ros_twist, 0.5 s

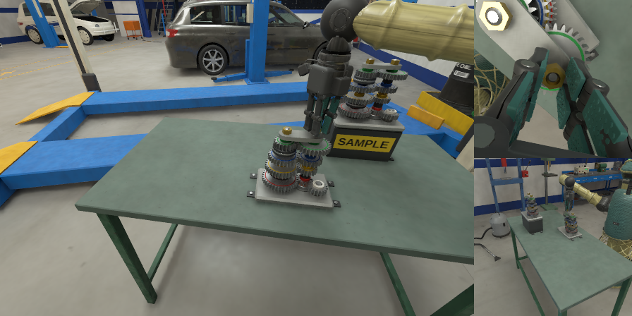R 586 -322 234, 0 1 -100, 19 -98 -1, 21. Base. Head -11 35. Camera 136 -18 483, 80 -16 -58, -20 -98 0

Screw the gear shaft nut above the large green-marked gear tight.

twist: {linear: {x: 0.002, y: 0.000, z: 0.000}, angular: {x: -0.01, y: 0.01, z: -1.19}}
gripper: {position: 0.011}
cmd_vel: {linear: {x: 0.000, y: 0.000}, angular: {z: 0.000}}
head: {pan: 0.00, tilt: 0.00}
